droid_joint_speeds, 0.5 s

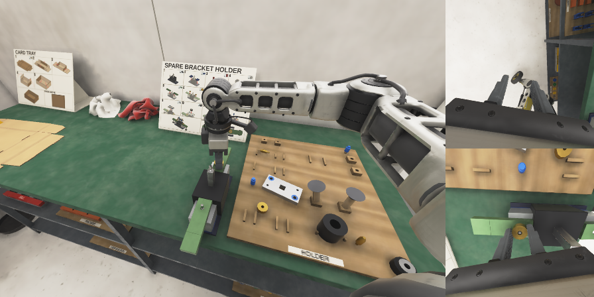R joints 87 35 -91 93 -93 87 167, 475 -147 896, 0 0 -100, -94 33 0, 28. L joints 131 102 -114 120 -89 108 52, 287 443 979, 0 0 -100, 53 -85 0, 44. Torso joints 379. Base. Head -20 40. Camera 120 -29 1262, 72 -26 -65, -34 -94 0

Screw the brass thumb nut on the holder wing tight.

[0.00, 0.00, 0.00, -0.01, 0.00, 0.00, -0.06, 0.64, 0.00, 0.00, 0.00, 0.00, 0.00, 0.00, 0.00, 0.60, 0.000, 0.000, 0.000, 0.000, 0.00, 0.00]
